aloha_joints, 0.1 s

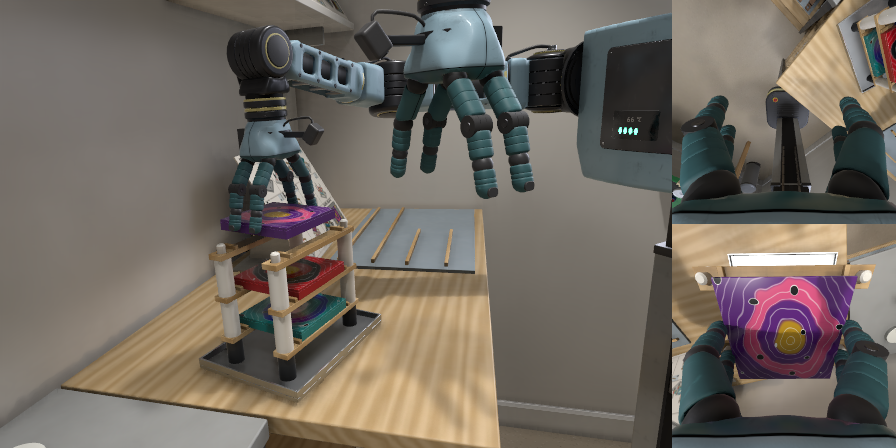R joints 89 36 -77 66 84 -101 -6, 586 -259 217, 0 0 -100, 83 56 0, 112, tips 19 -66 131, 19 67 130, -19 67 130, -19 -66 131. L joints 109 17 -89 77 -74 100 -29, 498 41 303, 0 0 -100, 0 -100 0, 112, tips 19 66 131, 19 -66 131, -19 -66 131, -19 66 131. Torso joints 711. Base. Camera 762 385 372, -37 -89 -26, -91 40 -6
[1.894, 0.297, -1.557, 1.339, -1.294, 1.744, -0.503, 1.00, 0.019, 0.066, 0.131, 0.019, -0.066, 0.131, -0.019, -0.066, 0.131, -0.019, 0.066, 0.131, 1.557, 0.636, -1.337, 1.145, 1.467, -1.769, -0.102, 1.00, 0.019, -0.066, 0.131, 0.019, 0.067, 0.130, -0.019, 0.067, 0.130, -0.019, -0.066, 0.131, 0.711, 0.000, 0.000, 0.000]

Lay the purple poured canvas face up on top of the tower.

[1.894, 0.298, -1.557, 1.340, -1.294, 1.744, -0.502, 1.00, 0.019, 0.066, 0.131, 0.019, -0.066, 0.131, -0.019, -0.066, 0.131, -0.019, 0.066, 0.131, 1.553, 0.640, -1.337, 1.157, 1.466, -1.764, -0.094, 0.92, 0.019, -0.058, 0.134, 0.019, 0.055, 0.134, -0.019, 0.056, 0.133, -0.019, -0.055, 0.134, 0.711, 0.000, 0.000, 0.000]
